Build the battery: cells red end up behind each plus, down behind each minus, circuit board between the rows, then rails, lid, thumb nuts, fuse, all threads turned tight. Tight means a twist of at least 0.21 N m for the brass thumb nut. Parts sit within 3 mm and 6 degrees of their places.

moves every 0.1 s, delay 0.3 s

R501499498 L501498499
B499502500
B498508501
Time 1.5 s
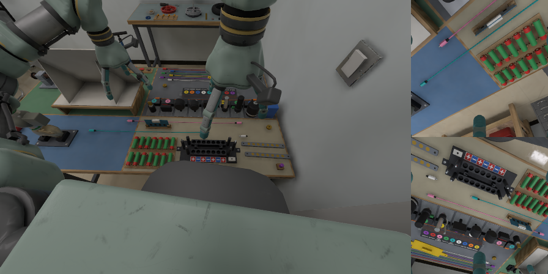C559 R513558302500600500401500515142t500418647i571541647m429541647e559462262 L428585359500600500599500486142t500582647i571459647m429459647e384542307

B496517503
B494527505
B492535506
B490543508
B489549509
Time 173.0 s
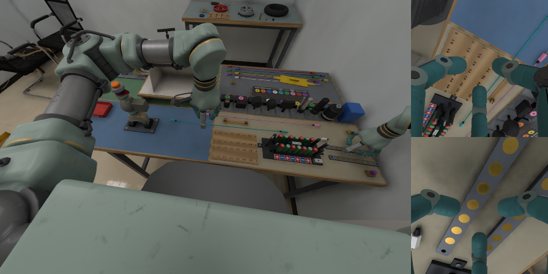C559 R674648319499600500481500402042t500470633i525514633m475514633e637561265 L501597327500600500421500562033t500524646i521488646m478487647e431547333

hold
R498499498
Ri501501500
R498499499t500506500i496498500m504498500
hold
Rm504498500
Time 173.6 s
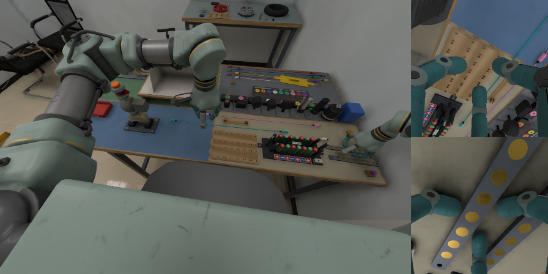C559 R674652319499600500481500402042t500470633i525514632m475514633e635565267 L501597327500600500421500562033t500524646i521488646m478487647e431547333

Rt500504500i496498500m504498500
Ri496498500m504498500
Rt500498500i496497500m504497500
R498499498i501500500m504497500
Rm504497500
Rm504497500
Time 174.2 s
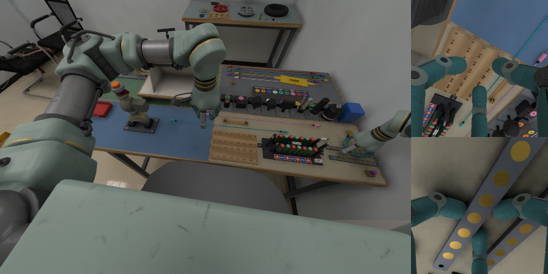C559 R674652320500600500481500402030t500476633i519512633m480512633e635565267 L501597327500600500421500562033t500524646i521488646m478487647e431547333

Rm504497500
Rm504497500
Rt500503499i498499499m501499499
Rt500506498i495497497m504498497
Rt500508497i492495496m506496495
Ri493496496m507495495
Rt500507498m507494496
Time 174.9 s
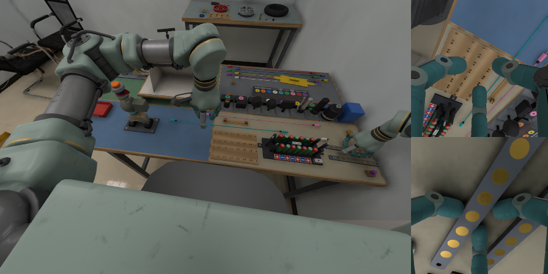C559 R674652320499600500481500402028t500474632i520511632m485509633e635565268 L501597327500600500421500562033t500524646i521488646m478487647e432547333

Ri497496498m505493496
Ri498496499m504493497
Rt500507497
hold
R498497498
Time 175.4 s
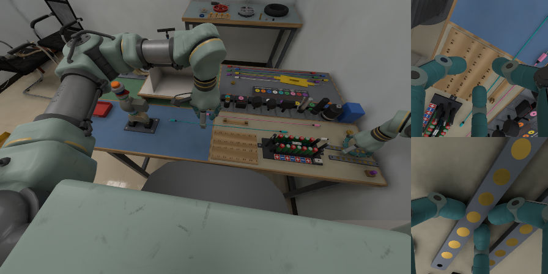C559 R674652320499600500481500402022t500476632i514510630m488510631e635565267 L501597327500600500421500562033t500524646i521488646m478487647e431546333

R498494498i499496499m503492496
R497486499
R496474499
R490460500
R482448500500499500500i497497498m505495496
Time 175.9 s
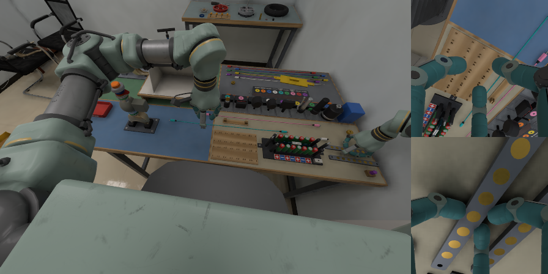C559 R674651319499600500481500402022t500476632i514510630m488510632e635564266 L501597327500600500421500562033t500524646i521488646m478487647e431546333

R471443502e511462480
R461445503
R450457505
R440471506500499500500
R433485506
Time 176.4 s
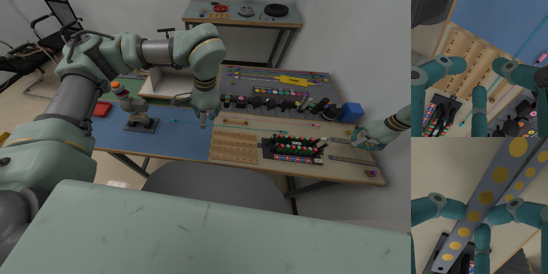C559 R665630321500600500482500402021t500476632i513510630m489510631e641549257 L501597327500600500421500562033t500524646i521488646m478487647e431547333

R429492507500498500500i498496498m503493496
R427497507
R426498508
R428500508500499501500
R433502507
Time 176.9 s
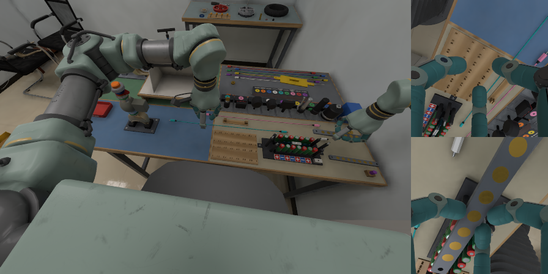C559 R636623324501600500484500401020t500476632i513510630m489510631e642545255 L501597327500600500421500562033t500524646i521488646m478487647e431547333

R446506505500499501500e488501527 Le501500501
R463509503
R480509501
R491506500500500500500
R497502499
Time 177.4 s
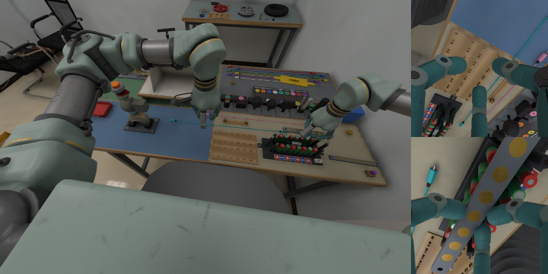C559 R609625327500600500485500401020t500476632i513510630m489510631e638545266 L501597327500600500421500562033t500524646i521488646m478487647e432546333

hold
hold
hold
R498499499500500498500
R498499499499500495500
R498502499499500495500i499495498m502492497
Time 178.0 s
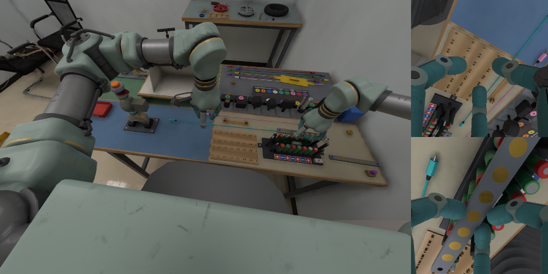C559 R606627327500600500485500401020t500476632i513510630m489510631e637546267 L501597327500600500421500562033t500524646i521488646m478487647e432546333

R498504500499500496500
R499507499
R499507499
R499506499
R499504499
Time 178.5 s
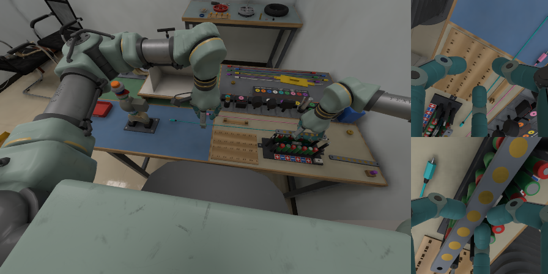C559 R606629327506600499485500401020t500476633i513510630m489510631e636546270 L501597327500600500421500562033t500524646i521488646m478487647e432546333

R499502499
R498501499
R498502499
R499503499
R499504499
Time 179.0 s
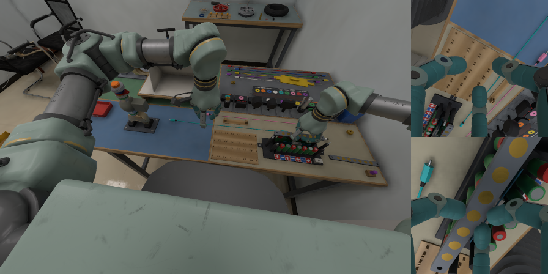C559 R606632327506600499485500401020t500476633i513510630m489510632e636547270 L501597327500600500421500562033t500524646i521488646m478487647e432546333

R499503499
hold
hold
hold
hold
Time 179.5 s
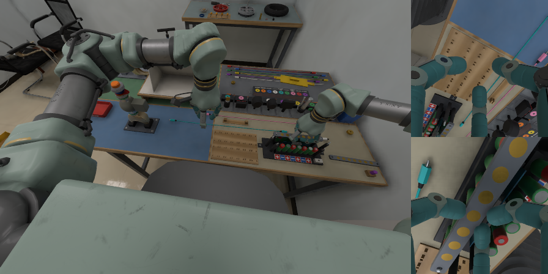C559 R606634327505600499485500401020t500476633i513510630m489510631e635549271 L501597327500600500421500562033t500524646i521488646m478487647e432546333

R499499499
R500499499
Ri500495498m501492496
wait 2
R499499499t500506497i500497499m502496498
Rt500502499i500499500m501498500
Rt500499500i501500500m499500500
Rt500498500i502501500m498501500
Rt500497500i503502500m497502500
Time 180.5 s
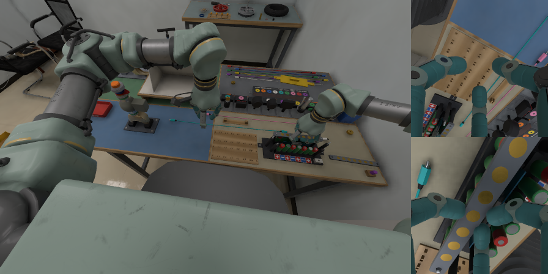C559 R607634327506600499485500401020t500476632i513510630m489510631e635549271 L501597327500600500421500562033t500524646i521488646m478487647e432546333

Rt500496499i504503500m496502500
Rt500496500i507503502m489504501
Rt500499500i507502502
Rt500502500i506501502m493502501
Rm497500501
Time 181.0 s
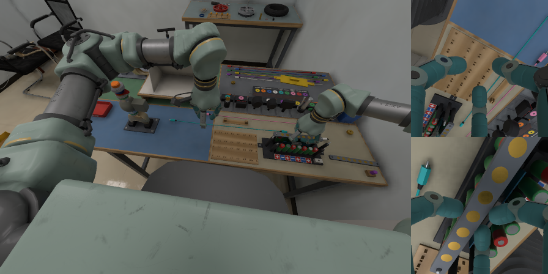C559 R606634327506600499485500401028t500472632i516512630m486512631e635549271 L501597327500600500421500562033t500524646i521488646m478487647e432546333

Rt500502500
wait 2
R499495499i501500501
R499490499
R500480499501502500500
R502472499501505500500t500497500i502502500m497501500
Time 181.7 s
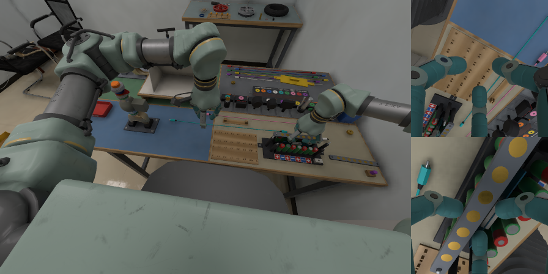C559 R606634327506600499485500401037t500473632i523513632m477514633e635549271 L501597327500600500421500562033t500524646i521488646m478487647e432546333

R509469496501514500500
R518473494501525500500t500498500
R529483491502539500500
R537492489502549500500 L499499499
R541497487502555500500
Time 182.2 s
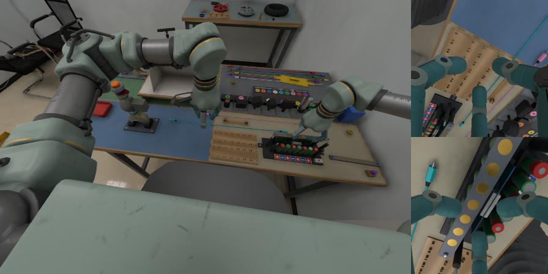C559 R608625327505600499479501402041t500471633i524514633m475514633e637545268 L501597327500600500421500562033t500524646i521488646m478487647e432546333

R542498487503557500500
R542498487503557500500
R542499487503557500500e507504481
R542498488502557501500e505502485
R542499488502557501500e503502487
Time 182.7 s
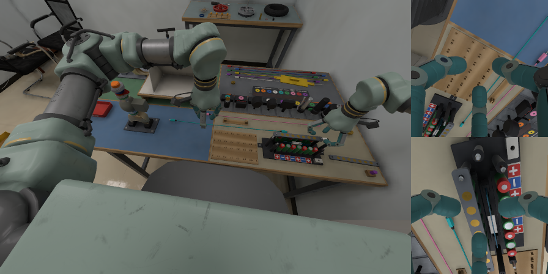C559 R626621322504600499413503451043t500471632i525515633m474515633e642547255 L501597327500600500421500562033t500524646i521488646m478487647e431546333

R542501488502557500500
R542506487501557500500
R542514487501557500500
R542520487501557500500
R542525488501557500500
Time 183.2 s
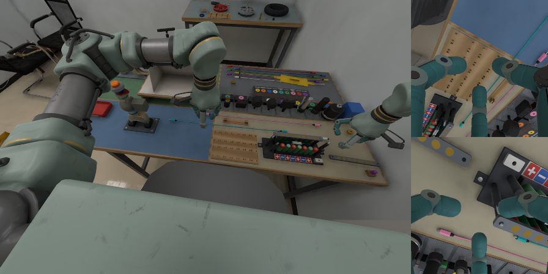C559 R646622317502600500408502539043t500471632i525515633m474515633e644548247 L501596327500600500421500562033t500524646i521488646m478487647e431546333

R541527487501557500500
R539527488501554500500
R535524489501548500500
R526517492501536500500
R516510494501523500500
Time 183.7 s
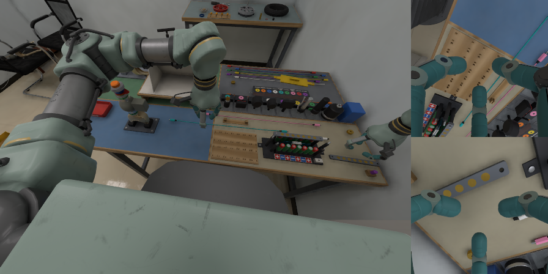C559 R664631312501600499466501594043t500471632i525515633m474515633e644552247 L501596327500600500421500562033t500524646i521488646m478487647e431546333

R506504497500511500500
hold
R499498499500501499500
hold
hold
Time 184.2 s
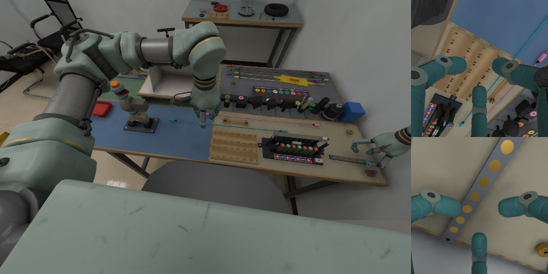C559 R675640309499600500519500598043t500471632i525515633m474515633e643557250 L501596327500600500421500562033t500524646i521488646m478487647e431546333

R499504499
R500512499
R500520499500499500500
R500523499
R499522500
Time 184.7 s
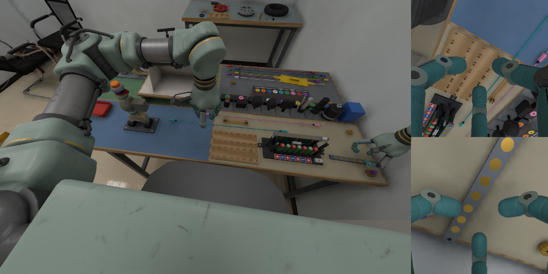C559 R676641309500600500520500598043t500471632i525515633m474515633e643558251 L501596327500600500421500562033t500524646i521488646m478487647e431546333

R499518499
R499511499
R499505498
hold
R498500499
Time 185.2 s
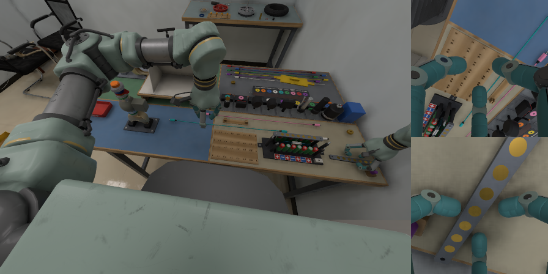C559 R676651309500600500519500598043t500471632i525515633m474515633e641564254 L501596327500600500421500562033t500524646i521488646m478487647e431546333

Ri501500500
Rt500506500i496497500m504498500
hold
hold
Rt500503500i496498500m504498500
Ri496498500m504498500
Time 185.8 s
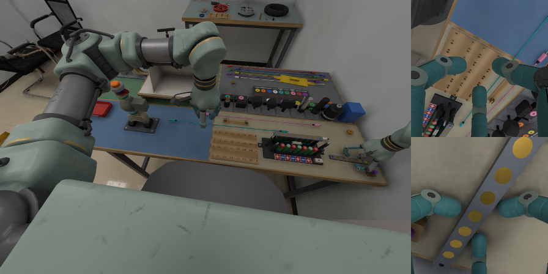C559 R677652309500600500519500598039t500473632i524514632m475514632e641564255 L501596327500600500421500562033t500524646i521488646m478487647e431546333

Rt500497500
Rt500497500i501500500m504498500
Rm504498500
Rm504498501
Rm504498501
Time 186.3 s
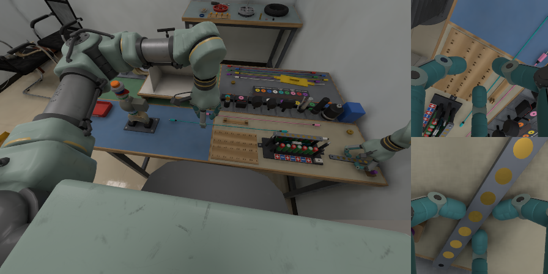C559 R677652309500600500519500598031t500475632i519512632m480512632e641564255 L501596327500600500421500562033t500524646i521488646m478487647e431546333

Rt500502500i499500500m500499500
Rt500504499i496498498m503498498
Rt500507498i493496497m505496496
Ri492495496m507496495
Rt500507498m507495496
Ri496496498
Rm503495498
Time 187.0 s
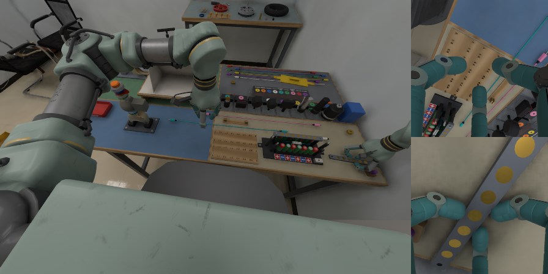C559 R677652309500600500519500598026t500476632i517511631m485510631e640564255 L501596327500600500421500562033t500524646i521488646m478487647e431546333

Rm502494498
hold
hold
R498496500
R498491500
R498480499t500507496i498495498m501493498
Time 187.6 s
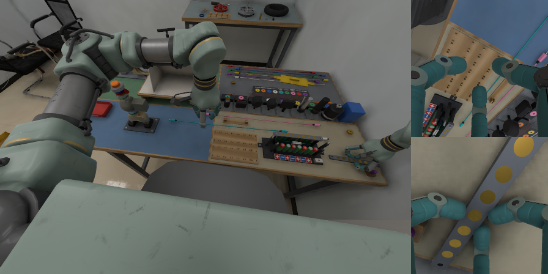C559 R677652309500600500519500598022t500476632i514510630m488510630e641564255 L501596327500600500421500562033t500524646i521488646m478487647e431546333

R498466498e505480493
R498449498
R497439499
R497438499
R497446499
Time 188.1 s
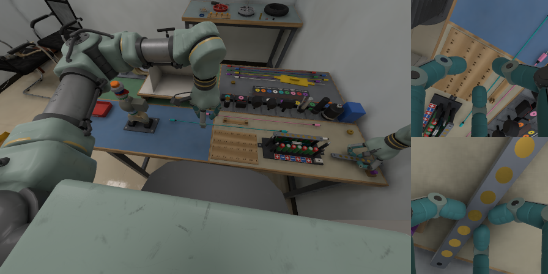C559 R676646308500600500519500598022t500476632i514510630m487510631e642560252 L501596327500600500421500562033t500524646i521488646m478487647e431546333

R498462499i499495499
R498478499
hold
R499496499
hold
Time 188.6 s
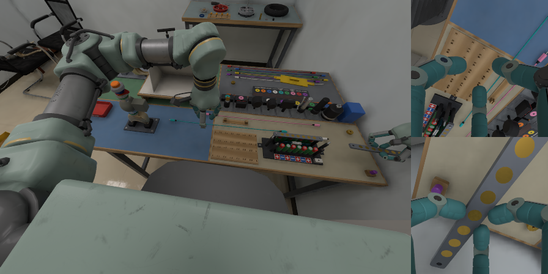C559 R676622309500600500519500598022t500476632i514510631m487510631e644549246 L501597327500600500421500562033t500524646i521488646m478487647e431546333

Ri500495498m500493498
hold
hold
hold
B500503500
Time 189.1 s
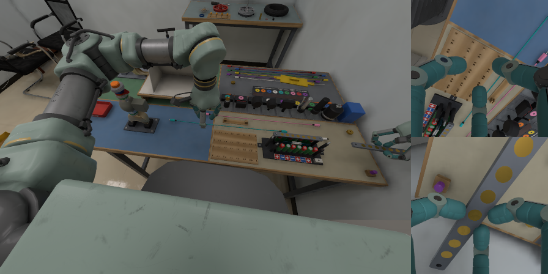C559 R676621309500600500519500598022t500476632i514510631m487510631e644549246 L501597327500600500421500562033t500524646i521488646m478487647e431546333

B500513500
B500528500
B501543500
B501554500
B501560501
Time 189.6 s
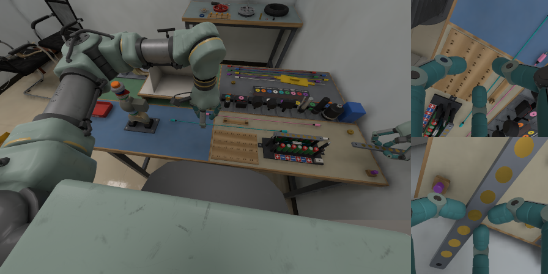C559 R675622309499600500519500598022t500476632i514510631m487509631e640549246 L500596327499600500421499562033t500524646i521488646m478487647e426546333

B501563501
Rt500508496i501495498 B501561500
B500555499
B500545500
B500532501
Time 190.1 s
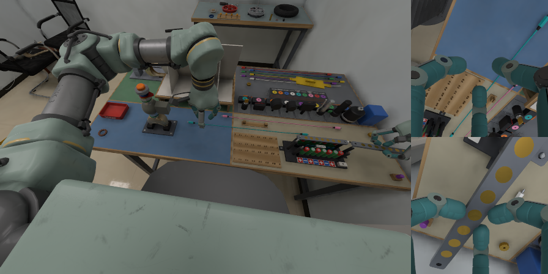C559 R676620309501600500519500598022t500476632i514510631m487509631e642549246 L500597327500600500421500562033t500524646i521488646m478487647e429546333

B501518500
hold
hold
Ri501494499
hold
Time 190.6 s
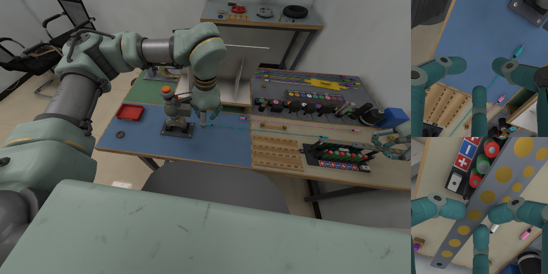C559 R677620308501600500519500598022t500476632i515510630m487510631e647549246 L502597327500600500421500562033t500524646i521488646m478487647e434546333

hold
hold
hold
hold
hold
